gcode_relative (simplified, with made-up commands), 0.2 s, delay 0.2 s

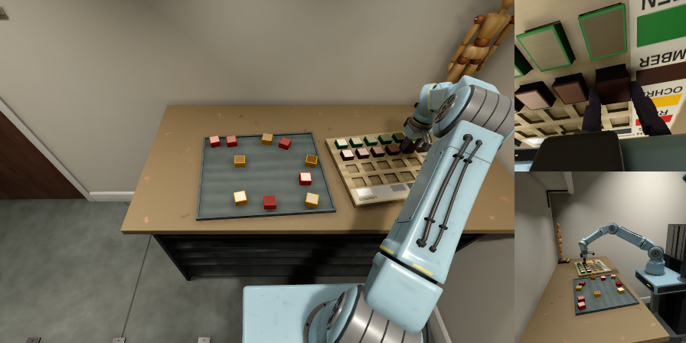R 618 -347 48, 0 0 -100, 12 -99 0, 35. Base. Camera 16 183 662, 63 -1 -78, -2 -100 0

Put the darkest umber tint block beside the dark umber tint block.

G91 G1 X0.2 Y-0.1 Z-4.5 A0.0 B0.0 C0.0 S0.0
